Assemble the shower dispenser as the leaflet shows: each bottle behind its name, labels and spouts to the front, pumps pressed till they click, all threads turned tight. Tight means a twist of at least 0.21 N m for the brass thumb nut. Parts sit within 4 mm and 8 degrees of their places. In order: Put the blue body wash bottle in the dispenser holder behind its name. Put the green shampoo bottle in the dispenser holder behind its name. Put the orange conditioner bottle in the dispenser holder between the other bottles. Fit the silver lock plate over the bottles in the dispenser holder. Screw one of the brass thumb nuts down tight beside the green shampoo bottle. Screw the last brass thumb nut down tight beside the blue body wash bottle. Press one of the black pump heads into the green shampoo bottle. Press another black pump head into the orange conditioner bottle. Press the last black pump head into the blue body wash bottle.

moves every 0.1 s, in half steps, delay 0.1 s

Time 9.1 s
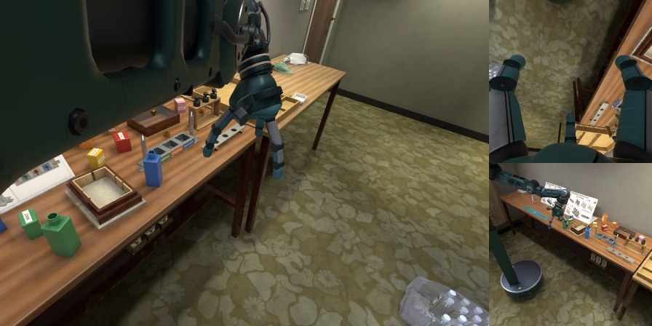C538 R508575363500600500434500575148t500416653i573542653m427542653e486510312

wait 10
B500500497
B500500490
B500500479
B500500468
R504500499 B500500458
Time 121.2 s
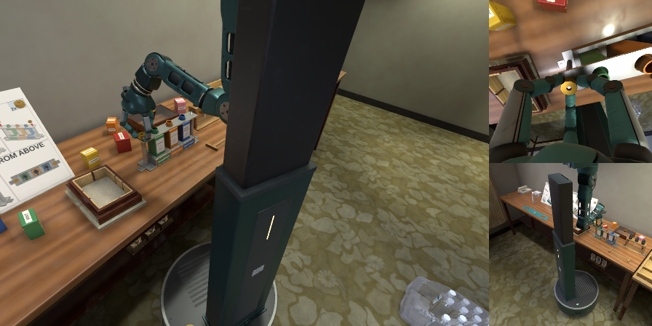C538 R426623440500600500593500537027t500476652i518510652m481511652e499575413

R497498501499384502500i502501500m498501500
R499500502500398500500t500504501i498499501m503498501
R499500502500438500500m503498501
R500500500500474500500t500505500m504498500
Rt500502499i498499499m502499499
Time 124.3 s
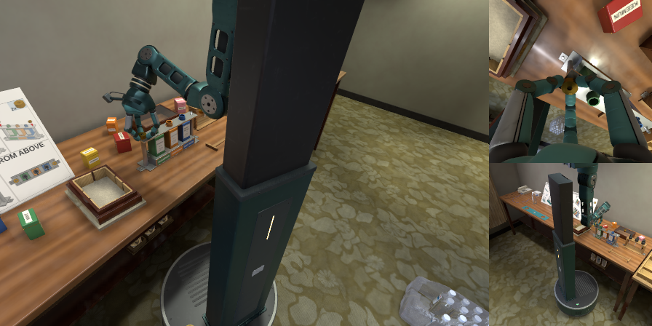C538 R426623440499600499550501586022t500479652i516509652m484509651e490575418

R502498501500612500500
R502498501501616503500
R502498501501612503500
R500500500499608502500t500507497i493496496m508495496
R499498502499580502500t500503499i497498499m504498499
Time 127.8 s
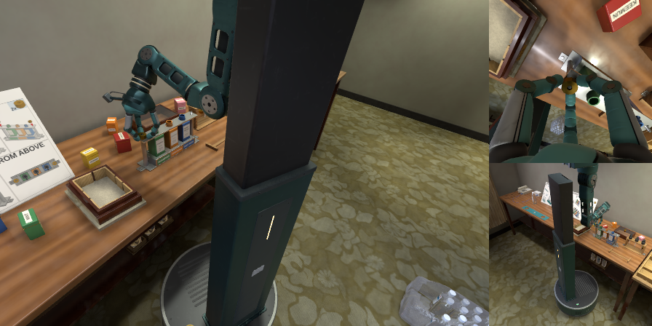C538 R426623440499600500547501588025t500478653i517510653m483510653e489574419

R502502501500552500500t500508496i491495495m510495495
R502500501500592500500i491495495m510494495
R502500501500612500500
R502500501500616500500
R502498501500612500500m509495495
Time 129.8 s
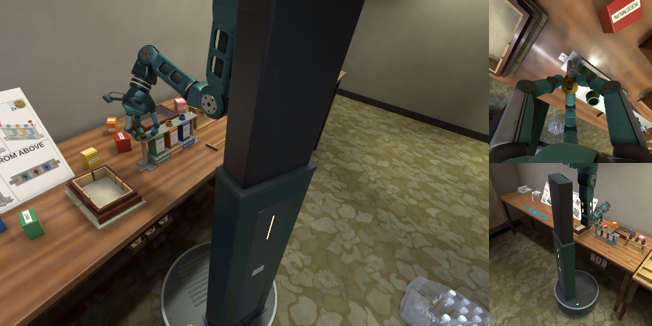C538 R426623440499600500546501589024t500479653i517510653m483510652e489574419

hold
hold
R500498500500546500500
R500498500500592500500
R500498500500616500500
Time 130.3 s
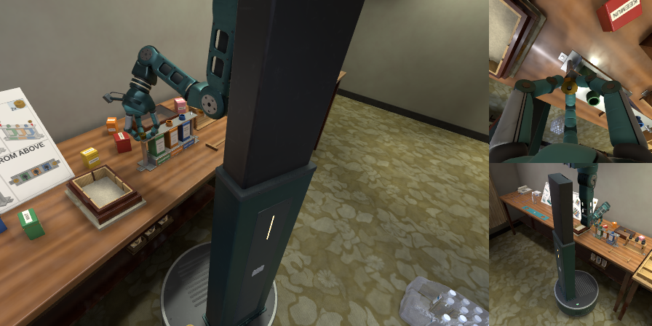C538 R426623440500600500564500577022t500479652i516509652m484509652e493575416

R500500500499616502500t500506498m507496497
R500500500499612502500t500507497i493496496m508495496
R499498502499604502500t500507498i493496497
R497498501501576503500t500503499i497498499m503498499
R497498503502536501500t500499500i501500500m499500500
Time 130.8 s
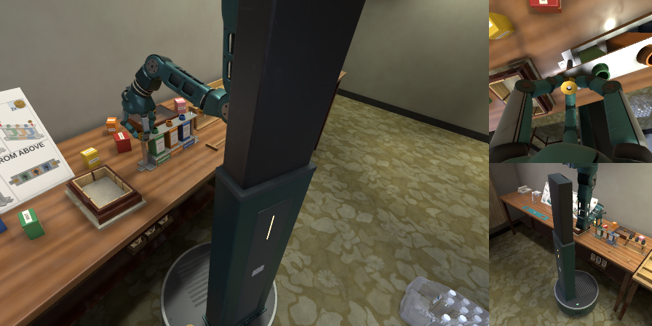C538 R426623440499600500600501490022t500478652i515509651m484509652e504574411

R499500502500480500500i502501500
R499502502501430498500t500498500i502501500m500500499
R499502502501400498500
R497500501500388500500
R500500500499384502500t500501500
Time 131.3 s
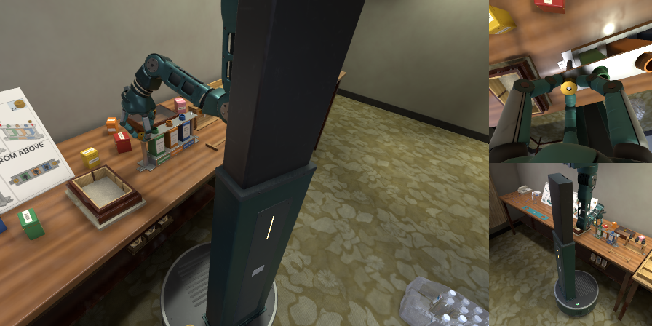C538 R426623440500600501597500523026t500476652i518510652m482510652e501574412

R500500500500384500500t500500501i501501501m498501501
R500500500498410499500t500504500i497498501
R500500500498450499500t500505500
R500500500499482497500t500506500
Rt500503498i497498498m504498498
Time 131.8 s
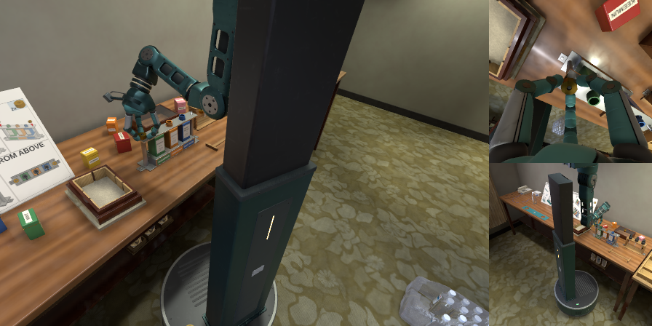C538 R426623440498600500548501588025t500478653i517510653m481511652e489574419

R503502499501528498500t500506496i493496495m508495496
R504502499500572500500t500508496i490494494m511494495
R504500499500606500500
R503500499499616502500t500508497m508495497
R500500500499614502500i492495496m507496497
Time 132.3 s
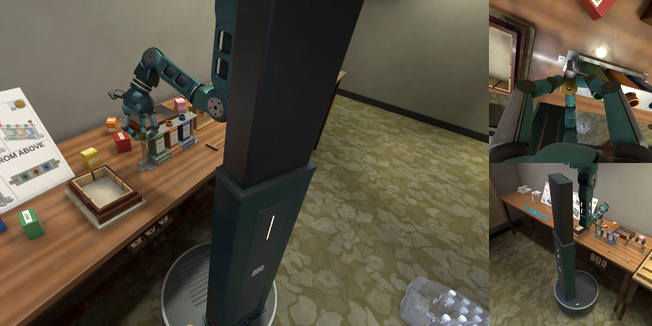C538 R426623440500600500586500552022t500478653i516509651m484509651e498575413

R499500502500610500500t500509496i491494496
R500500500499590502500t500504498i495497498m504498498
R500500500501554503500t500500501i499500500m501499500
R500500500502506501500t500498501i501501500m500500499
R501500498501454498500t500497500i502501500m500500499
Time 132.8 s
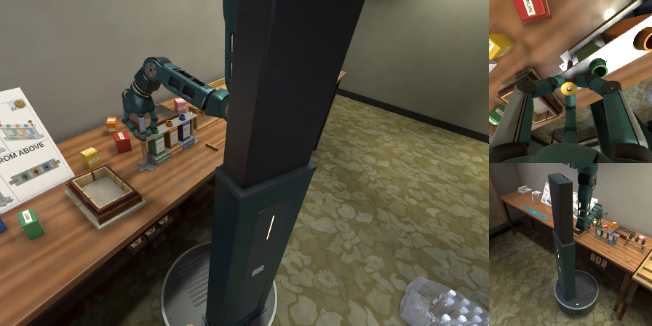C538 R426623440499600500599501483023t500479652i516509652m482510652e504574411

R498502499501418498500t500497500i502501500m499500500
R498502499500404500500m499500500
R500500500499402502500t500499500
R499500502499402502500
R499500502500402500500t500506500i497498501m502499501
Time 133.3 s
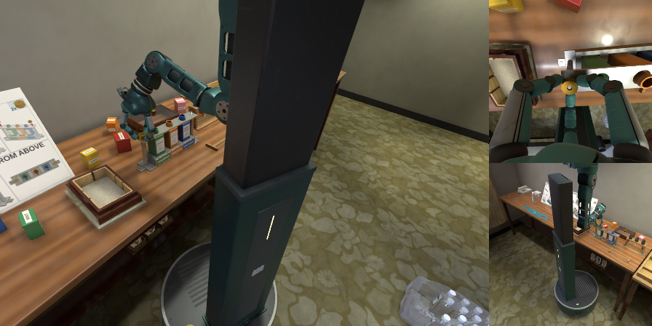C538 R426623440499600500589501546028t500476653i518510652m481511651e498575413

R497500501501404498500t500505500i501501501
R497500501501420498500t500501500
R500500500500450500500t500499499m504498500
R500500500500480500500t500505498i495497498m503498498
Rt500509497i490494496m507496496
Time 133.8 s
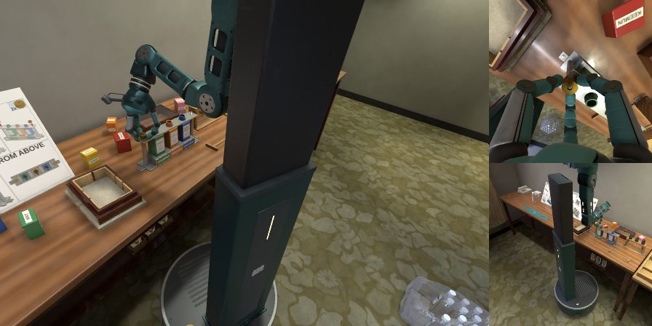C538 R426623440499600500536500593026t500478653i519511653m482510653e487574420

R499502502t500510497i489494495m509495495
R499500502500500500500t500507498i492495497m507496497
hold
hold
hold
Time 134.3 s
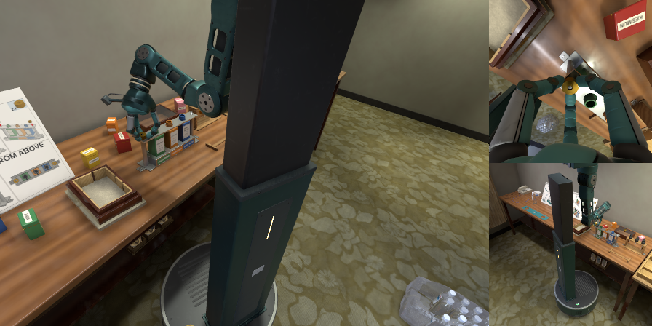C538 R426623440499600500534501594022t500480653i516509652m483510652e487574420

R500502500498530499500t500509496i489494495m509495495
R500502500498562499500t500517492i481489489m518490490
R502500501500578500500t500524486i472484480m528484481
R500500500500580500500t500529483i467482474m532481475
R499500502500578500500t500531480i464480470m534480471
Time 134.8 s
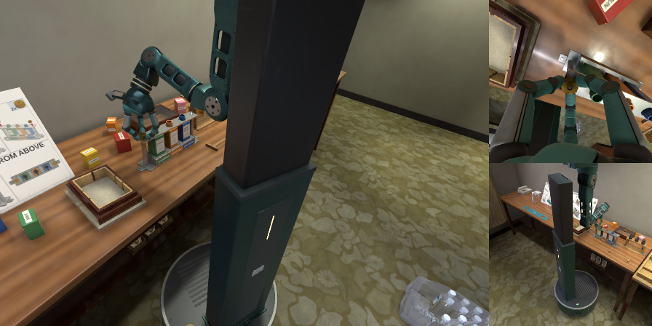C538 R426623440499600500574501567020t500481652i515509652m484509651e494575416

R499500502500578500500t500532480i463479469m536479470
R499500502500578500500
R501500504500576500500i462479468m535480471
R503500505499560502500
R502500501500474500500
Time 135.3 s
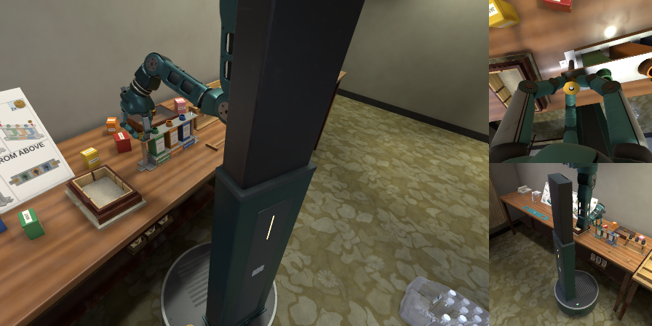C538 R425623440499600500599501511019t500483651i515509652m483510651e502574411

hold
hold
R505500497t500528482i463480469
Ri463481469
R505500497500508500500i463481469
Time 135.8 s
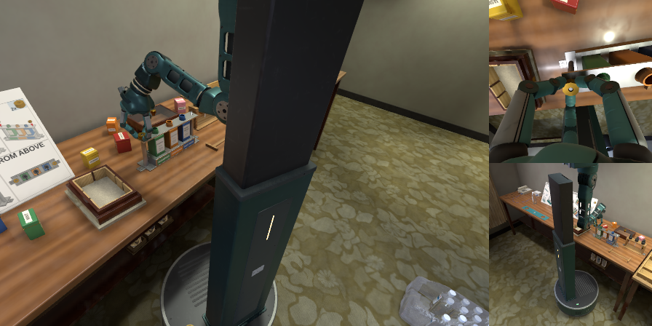C538 R425623440499600500595501530019t500483651i515508652m483510652e499575412

R505500497500524500500i463481469
R505500497498538499500i463481469
R503500497498544499500i463481469
R503500497500536500500i463482469
Ri463482469
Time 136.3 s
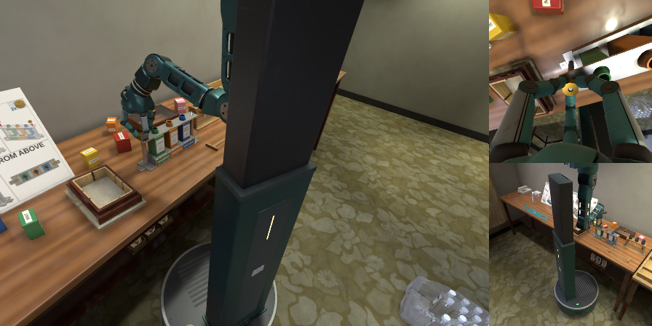C538 R426623440499600499600501502019t500484651i514508651m483510652e502574411

Rt499528482i463482469
Rt499528482i463483469
Rt499528482i462483469m538479469
R504500495t500515492i478490487m522488488
R506498494501496498500t500501500i499500500m501500500
R507498492501472498500t500499500i501500500m499500500
R509500492501434498500t500499500i501500500m499501500
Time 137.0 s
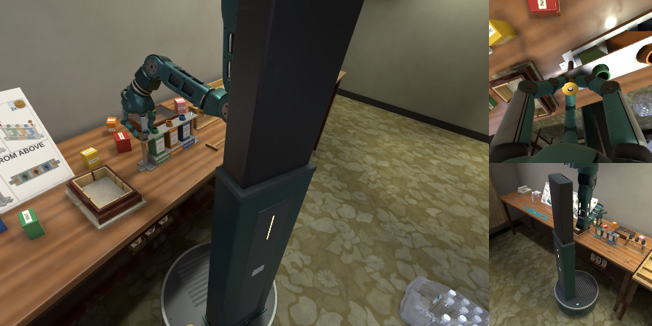C538 R426622440499600500600501508023t500481652i517510653m482511652e502574411

R506500494500406500500t500500499i500500499m498501500
R503500497500394500500t500500499i501500499
R500500500500392500500t500501498
R500500500500392500500
R498500499500414500500t500499501i499500500m504498500
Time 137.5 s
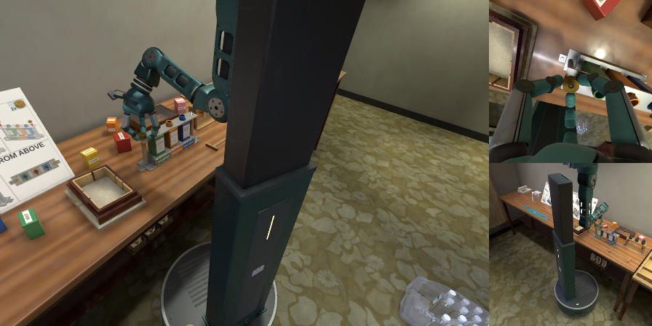C538 R427623439499600501556500583029t500478651i520512653m480512652e491575417

R498500499500450500500t500497501i499500500
R501500498498482499500m504498500
R503498499498496499500m504498500
Rm504498500
Rm504497500
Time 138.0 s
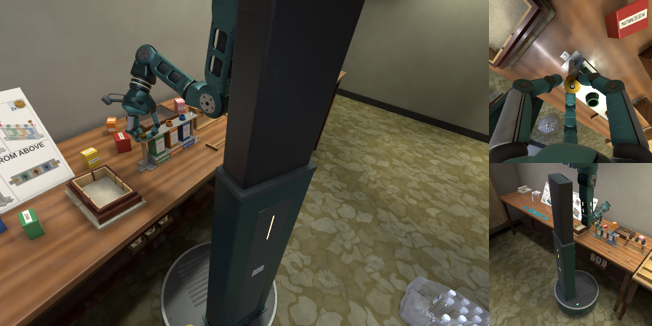C538 R427622439499600500535501594028t500476652i521512653m484509653e488574420

Rt500505498i492495496m507496496
Rt500518492i476486486m522487485
Rt500528485i464479474m534481472
Rt500526484i461478468m537479467
R498498499
Rt500524485
Rm535480468
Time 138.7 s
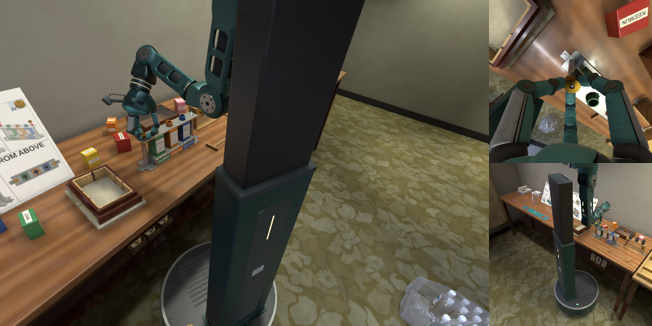C538 R427623439499600500536501593019t500483649i519511652m488507651e488574420

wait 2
R497498501500514500500
R497498501500530500500
R497498501500538500500
R497498501500538500500
R497498501500526500500
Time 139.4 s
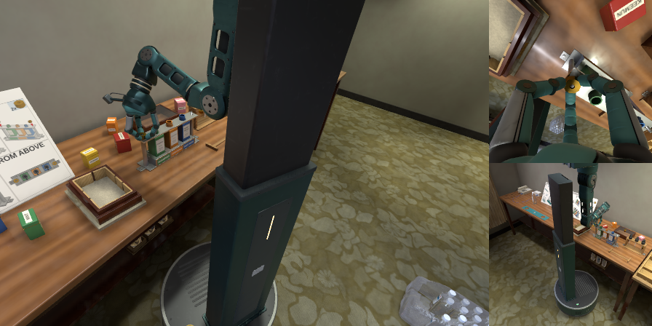C538 R427623439499600500550501587018t500483649i519511652m488507651e490575418

hold
Rt500523486i461478469m535481469
hold
Rt500526483i458477463m538480465
Rt500527482i456476460m539479462
Rt500528481i456475459m540479461
Ri456476460m540479461
Ri456476460m540479461
Ri456476460m540479461
Ri456476460m540479461
Ri456476460m540479461
Ri456476460m540479461
R499498504500506500500i456476460m540480461
R499498504500520500500i456476460m540480461
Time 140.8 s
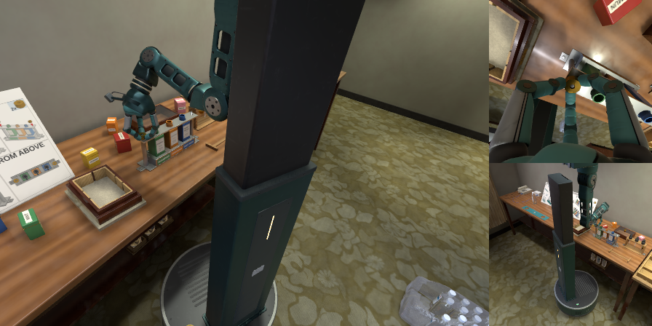C538 R427623439499600500559500581018t500484649i519511652m488507651e492575417

R499498504500534500500i456476460m540480462
R499498504500542500500i456476460m540480462
R499498504500540500500i456476460m540480462
R501498504499528502500t500527482i456476460m540480462
R501498504i455476460m540480462
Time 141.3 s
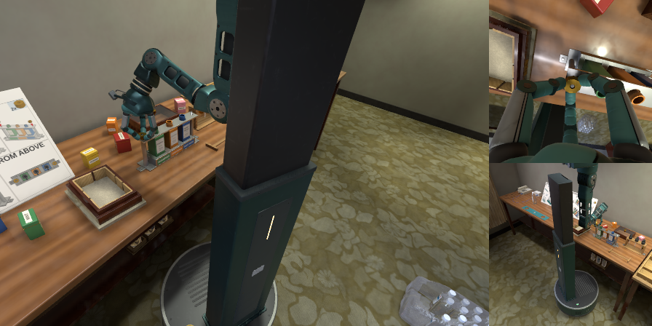C538 R426623439499600500577500563018t500484649i519511652m488507651e496575415

Ri455476460m540480462
Ri455476460m540480462
Rt500521487i463480472m533484473
R501496504t500508496i485492493m513494493
R501494504t500499500i500500501m500500501
R501494504t500499500i501500500m499500500
Rt500499499i501501499m499501499
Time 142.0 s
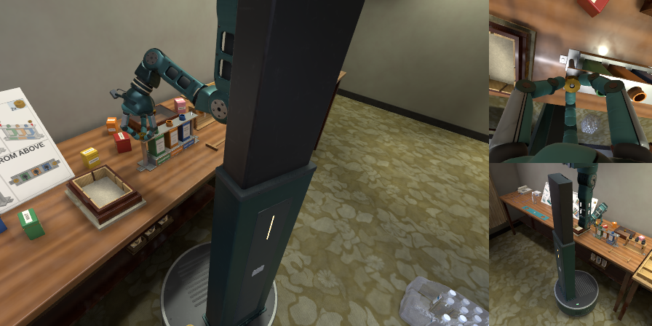C538 R427622439499600500579501562024t500480650i521512653m486508652e496575414

Rt500500499
Rm500500499
R499496502501502498500
R499484502t500502499
R501470504500502500500t500499499i502501500m498501499
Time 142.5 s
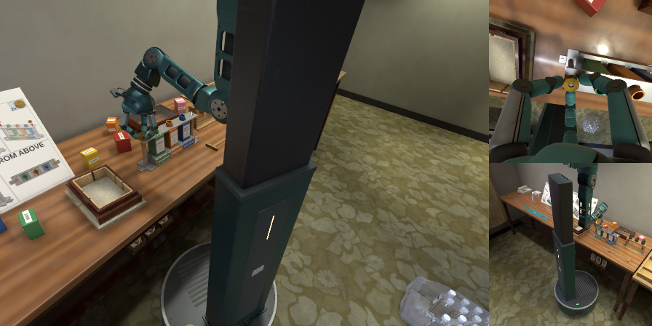C538 R426621439499600501580500561025t500479649i522512652m485509651e495575415

R507464519498506499500t500494501i503502500m491505500
R511464539496514499500t500493503m491505501
R516468568499526497500
R522474589499534497500t500498502i501500501m497502501
R528480603501538498500t500499501
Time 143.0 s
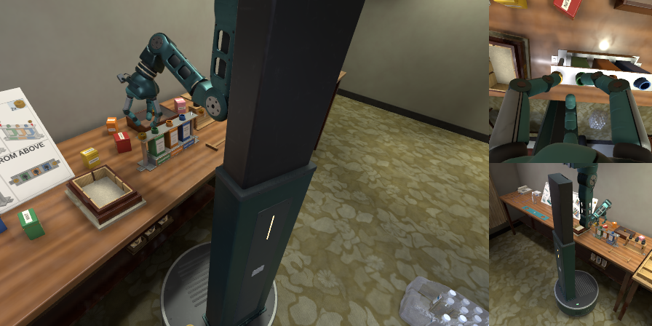C538 R430612452500600499589501546038t500473652i525514652m477514652e491575418

R529486608501540498500
R531488608501540496500
R531488608503538499500
R531488608503538499500
R531488608503538499500
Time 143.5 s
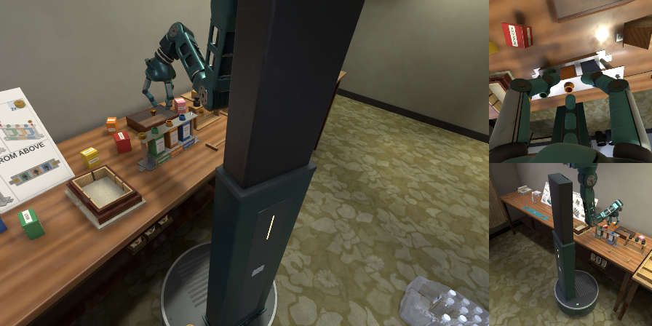C538 R437609478500600499599500516039t500472652i525514653m476514652e487574427

R533488609501536498500
R534490607500534500500
R534490607502532501500
R534490607503532499500
R534488607501532498500
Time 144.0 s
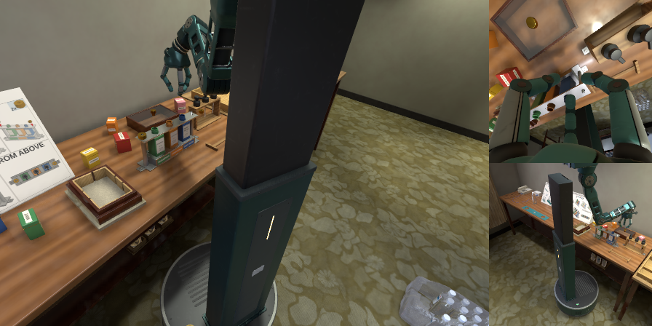C538 R445606506500600498599499485039t500472653i525514653m476514652e484569443

R534488607500532500500
R535488608502532501500
R535488608503532499500
R536486606501532498500
R537486604502532501500
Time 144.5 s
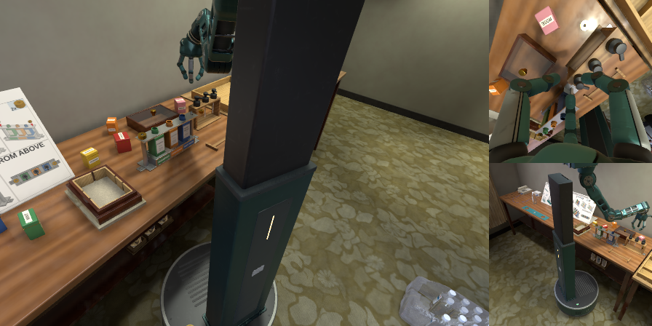C538 R455603537501600497589498454039t500472653i525514653m476514652e484557466

R534488592502530501500
R530488579503526499500
R520490557504518499500
R514494536504512499500
R505498516502506501500
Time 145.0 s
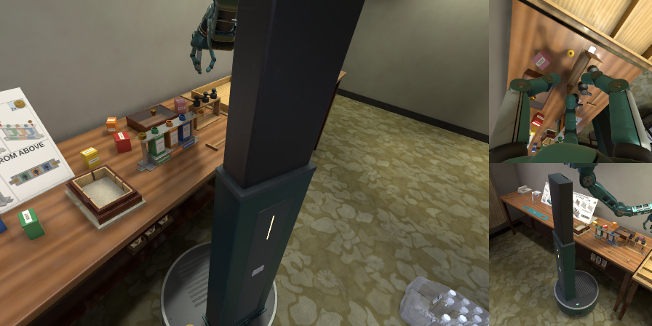C538 R462600555500600499578499437039t500472653i525514653m476514652e485545479

hold
hold
hold
R500500500
R500506500e500508500
R500516500e500518500
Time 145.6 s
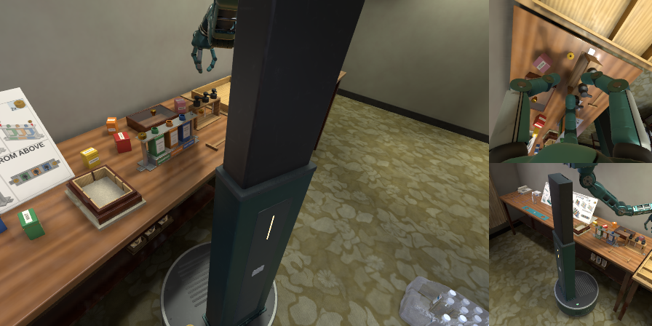C538 R462600556500600499577499436039t500472653i525514653m476514652e485545480

R500530500e500530500
R500540500e500540500
R500550500e500546500
R500558500e501548498
R500552500e500546500
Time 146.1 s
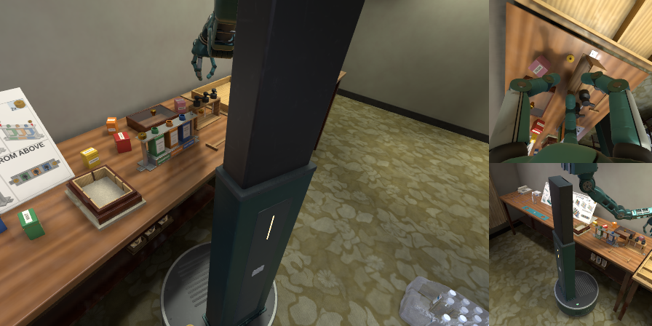C538 R462612556500600499577500436039t500472653i525514653m476514652e485555480

R500546500e500546500
R500544500e500546500
R500546500e501546498
R500544500e501546498
R500544500e500546500
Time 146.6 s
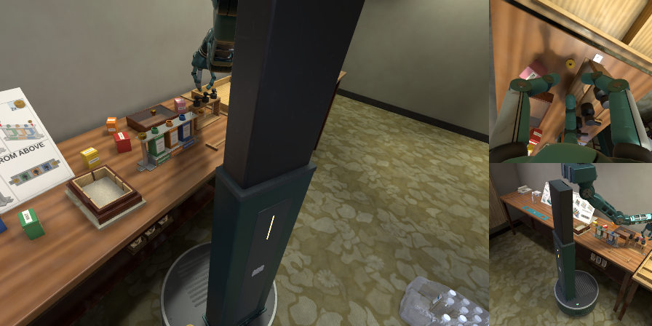C538 R462624556500600499577500436039t500472653i525514653m476514652e485567480

R500546500e500546500
R500546500e500546500
R500546500e498546499
R500544500e499546497
R500544500e499546497
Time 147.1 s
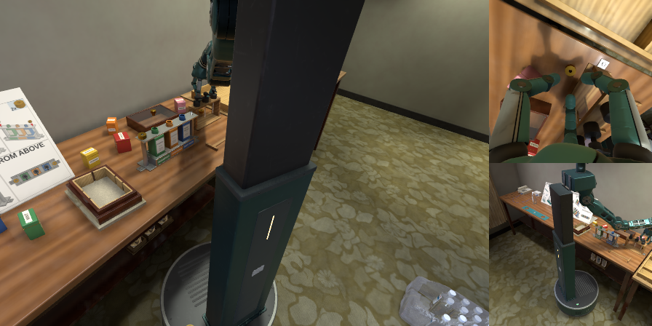C538 R462636556500600499577499436039t500472653i525514653m476514652e485579480

R500542500e500546500
R500538500e500546500
R500528500e500540500
R500516500e498524499
hold
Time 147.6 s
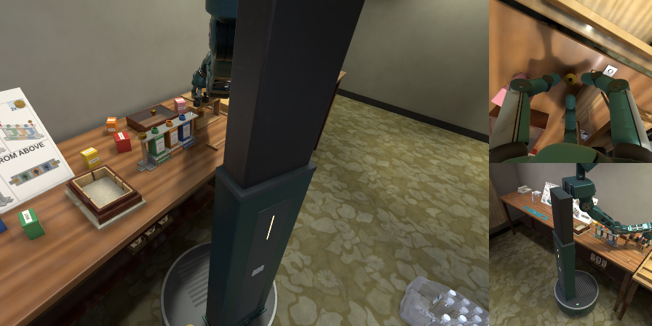C538 R462645556500600499577499436039t500472653i525514653m476514652e485589480

hold
hold
hold
R500508494
R499516489503498499500
R499528491
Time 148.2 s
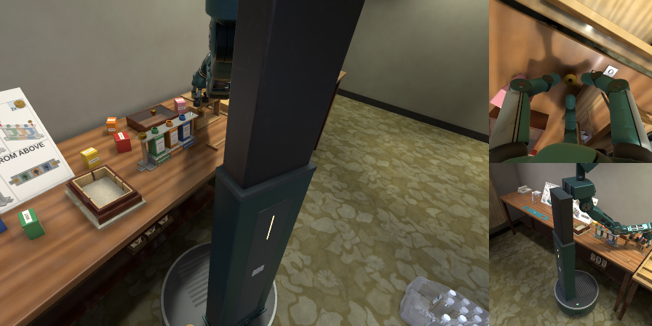C538 R462645555500600499577500436039t500472653i525514653m476514652e486590479

R499536496t500503500i497498500m502499500
R499532497t500505500i495497500m504498500
R500524500t500505500i495497500
R500512500t500505500i495497500m504498500
R500504500t500505500i495497500m504498500
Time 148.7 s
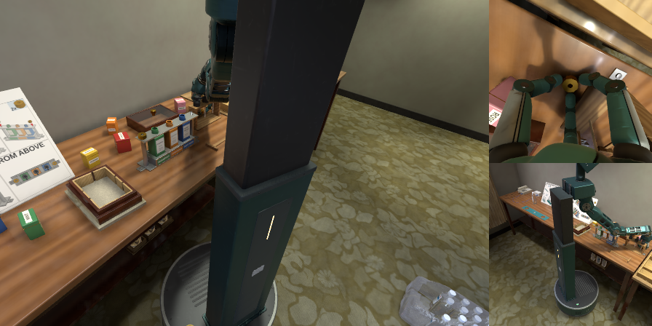C538 R462653554501600500578500437030t500477653i520512653m479512652e485592478

Rt500505500i495497500m504498500
Rt500500499i499499499m504498500
Rt500502499i497498498m501499499
Rt500505498i493496497m505497498
Rt500509497i489493495m508495496
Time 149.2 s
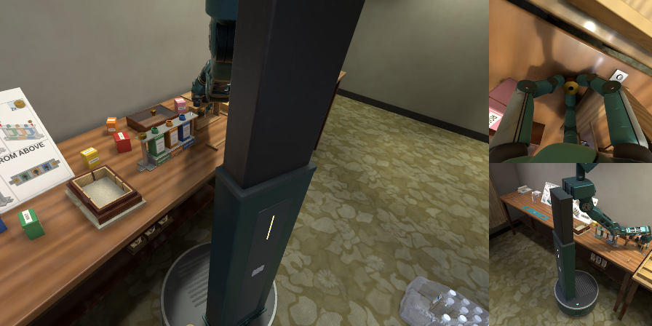C538 R462653554501600500578500437024t500479652i518510653m482510653e485592478

Rt500510496i487493494m511494495
hold
R500494500e500494500
R500482500e500482500
R500470500e500470500
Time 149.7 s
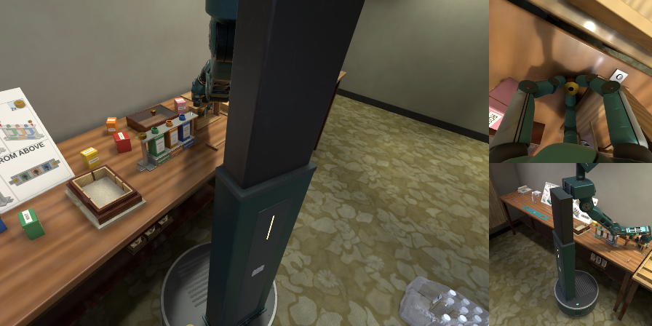C538 R462652554501600500578500437022t500481652i517510653m483510652e485591478

R500460500e500462500
R500450500e500460500
R500448500e500460500
R500456500e501460498
R500460500e500460500
